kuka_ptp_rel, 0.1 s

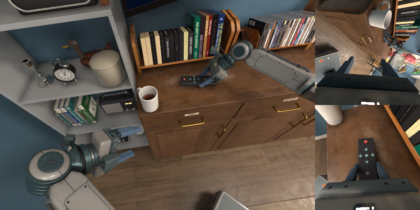R joints 17 31 77 56 -67 -45, 656 -436 24, 51 34 -79, 56 -83 0, 52. L joints 40 -6 66 50 -109 18, 660 15 152, -19 -77 -61, 4 -63 78, 82. Torso joints 882. Camera 479 76 577, 39 -41 -83, -79 -61 -8

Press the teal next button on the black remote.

R: PTP_REL {A1 -0.01, A2 -0.06, A3 -0.20, A4 0.03, A5 0.14, A6 -0.18}
R: GRIP(41.9)
L: PTP_REL {A1 -0.04, A2 -0.02, A3 0.05, A4 -0.03, A5 0.00, A6 0.01}
